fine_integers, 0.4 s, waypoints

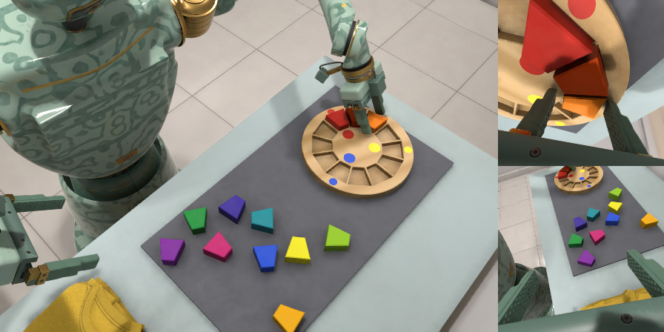R 444 -187 1012, 8 77 -63, 100 -6 5, 110. L 498 470 809, 46 12 -88, -27 96 -1, 60. Base. Camera 825 -171 1600, -43 36 -83, 64 77 0
44432,-18708,101186,-17453,-16830,-8788,11000,49847,47005,80870,-3583,26249,804,5977,0,0,0

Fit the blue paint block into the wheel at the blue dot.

44432,-18739,101189,-17450,-16834,-8798,11000,49842,47088,81133,-3591,26245,788,5977,17,16,-6
